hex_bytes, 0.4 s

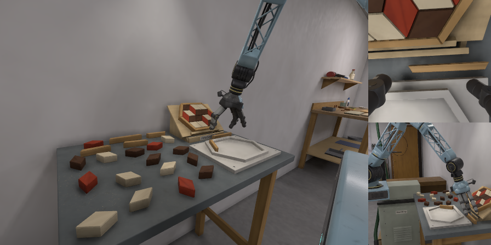R 213 212 839, -16 96 21, 86 3 50, 106, tips 0 -66 176, 30 125 157, 0 64 178, -30 125 157. Base. Camera 295, 2 24 97, 100 -7 0

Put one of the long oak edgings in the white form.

8E19718BD7FC8C36C917580076A8088008008008008B8802800800800800800800
